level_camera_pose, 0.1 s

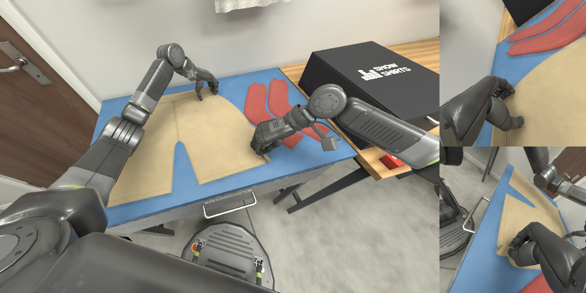R 130 425 256, 0 100 0, -100 0 -1, 0, tips 14 46 122, 16 59 126, 3 55 125, -13 52 122, -27 52 109. L -71 425 566, 2 100 2, -84 3 -55, 57, tips 15 -11 124, 21 -83 125, 4 -85 125, -12 -82 122, -27 -84 109. Base. Head 15 48. Camera 604, -3 83 55, 100 4 0
R532606314500600500400500499000t500500500i500500500m500500500r500500500l500500500 L482606391502600502416503445057t500500500i500500500m500500500r500500500l500500500 B500500500 E500500

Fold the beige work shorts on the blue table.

R533607314500600500400500499000t504525487i503479492m501492496r500499499 L482607391502600501416503445035t501484498i500509499m500506499r500504500l500504500
